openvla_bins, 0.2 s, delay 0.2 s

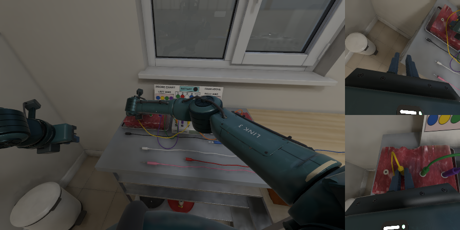R -178 -12 718, -10 11 99, 99 -10 11, 11. L -351 87 439, -13 30 95, 97 -16 18, 19. Base. Head -14 39. Camera 514, 0 -78 -63

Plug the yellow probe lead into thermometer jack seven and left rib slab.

127 125 126 128 128 128 57 128 128 128 128 128 128 44 128 128 128 128 128
